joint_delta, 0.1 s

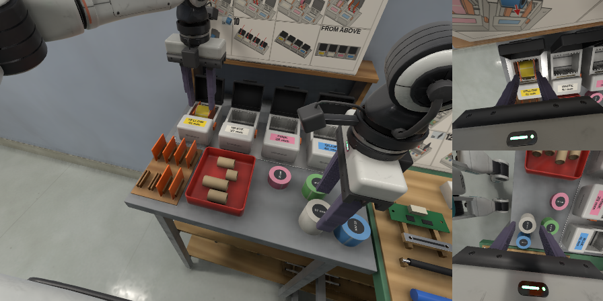R joints 118 36 -109 122 -72 77 -7, 356 -122 78, 0 0 -100, 100 -6 0, 66. L joints 103 20 -106 55 106 -88 30, 605 185 80, 0 0 -100, -6 -100 0, 47. Torso joints 283. Base. Head 12 49. Camera 147 16 426, 65 14 -75, 21 -98 0

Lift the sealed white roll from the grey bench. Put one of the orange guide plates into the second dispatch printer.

R501500501500501501499500 L538589492686498522590500 B500500500
